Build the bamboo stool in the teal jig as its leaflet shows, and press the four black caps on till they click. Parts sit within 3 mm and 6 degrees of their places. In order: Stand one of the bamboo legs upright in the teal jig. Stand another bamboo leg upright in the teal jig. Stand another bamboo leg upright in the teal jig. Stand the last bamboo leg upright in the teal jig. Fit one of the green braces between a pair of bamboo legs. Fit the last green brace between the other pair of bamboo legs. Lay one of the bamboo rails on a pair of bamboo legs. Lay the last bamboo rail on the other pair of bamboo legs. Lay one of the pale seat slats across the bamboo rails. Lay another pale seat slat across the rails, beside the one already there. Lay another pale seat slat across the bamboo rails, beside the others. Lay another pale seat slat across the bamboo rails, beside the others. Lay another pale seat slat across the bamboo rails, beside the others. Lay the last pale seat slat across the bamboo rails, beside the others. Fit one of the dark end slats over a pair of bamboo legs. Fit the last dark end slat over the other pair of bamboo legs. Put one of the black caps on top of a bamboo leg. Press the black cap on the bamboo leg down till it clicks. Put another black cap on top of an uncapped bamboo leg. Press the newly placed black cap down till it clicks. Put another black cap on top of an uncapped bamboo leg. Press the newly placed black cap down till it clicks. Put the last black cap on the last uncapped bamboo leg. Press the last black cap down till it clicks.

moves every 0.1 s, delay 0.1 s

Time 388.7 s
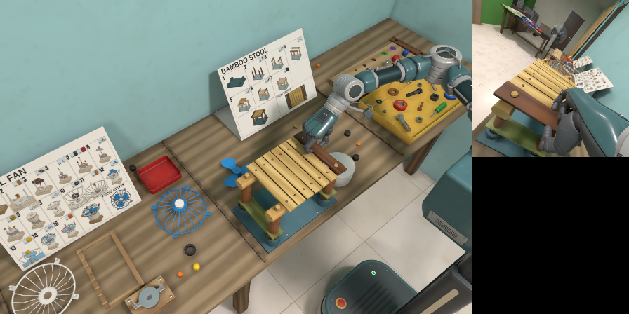C553 R565743442492598484421484441019t517523607i518570608m506543570r490540562l479538555e664697490

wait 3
Rt500503499i500496499
Rt500501500i500499500
Rt500499500i500501500
Rt500498500i500501500
Rt500498500i500502500
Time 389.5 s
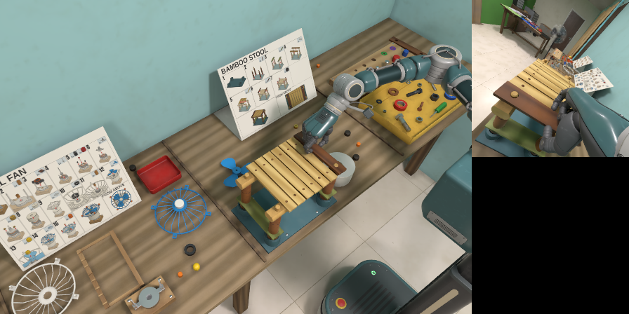C553 R565743442492598484421484441019t517523607i518571608m506543570r490540562l479538555e664697490

Rt500497500i500502500
Ri499503500m500500502r500500502l500500501
Ri499502499m500500503l501500502
Rm500500503r500500502
Rm500500502r500500502l501500502
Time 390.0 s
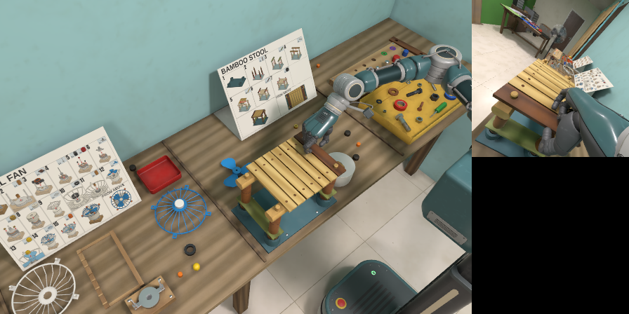C553 R565743442492598484421484441024t517519607i517574608m506543572r490540563l479538556e664697490

Rr500500502
hold
Rl500501501
hold
Rm500500501
R500499498t499499500i499501500l500501501
R500495498
R501490499i500501500
R502484501500502499500
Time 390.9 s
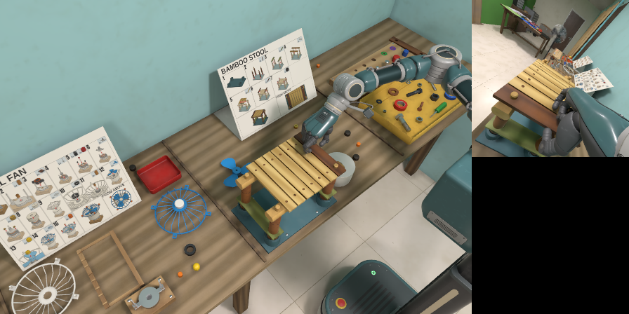C553 R565742442492598484421484441026t516518607i516575607m506543575r490540566l479539559e664696490

R504480504500504499500
R509479510500507499500
R514482515499511499500
R518489520499515499500e531487504
R521496524499517498500e532487502
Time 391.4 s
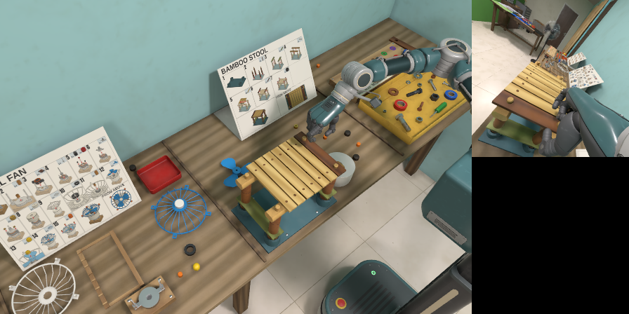C553 R569733446492598484415485449026t516518607i516576607m506543575r490540566l479539559e670691491

R522499526499518498500
R522500526499519498500
R522499526499519498500
R522500526499518497500
R522499526499518497500
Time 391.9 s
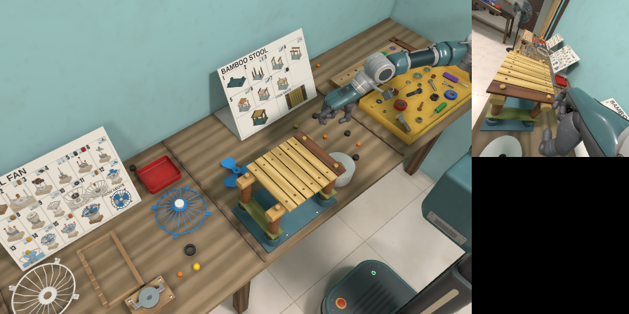C553 R581732461490598485403487481026t516518607i516576607m506543575r490540566l479539559e689686491

R522500525499519498500e529494495
R522500526499519498500
R522501526499518498500
R522504525500518497500
R521506524500519497500
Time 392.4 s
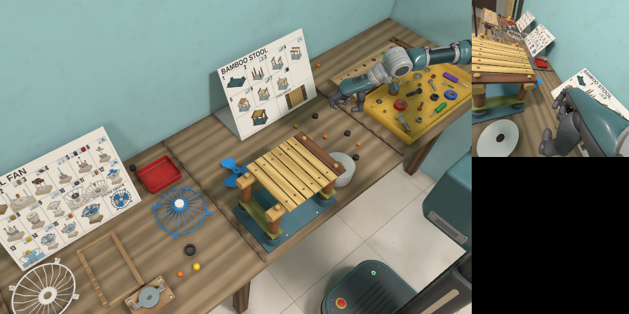C553 R593732476488598486402491516026t516518607i516576607m506543575r490540566l479539559e704685489

R520510523499519498500
R520514523499518498500
R519516522499518498500e515502494
R518518522499519497500e511503496
R518518521499519497500e512506496
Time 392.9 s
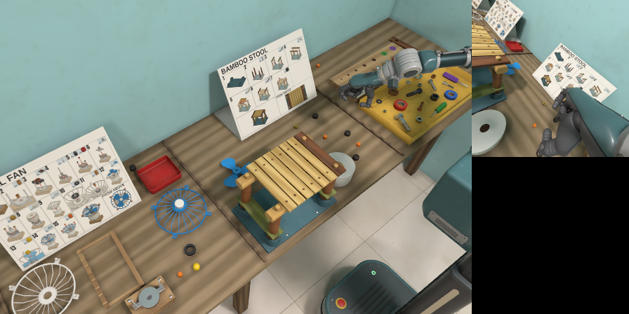C553 R605740490488598488415496552026t516518607i516576607m506543575r490540566l479539559e715687485

R519518521500518498500
R517516519500516498500
R514513516500514498500
R509510511500510499500
R505506506500506499500
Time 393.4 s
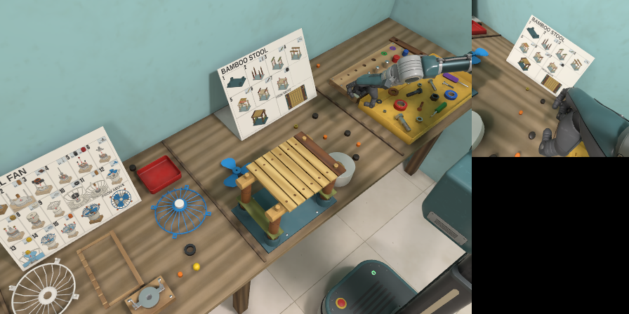C553 R614748500488599490432499574026t516518607i516576607m506543575r490540566l479539559e719690484

R503502502
R501500499500501500500
hold
hold
hold
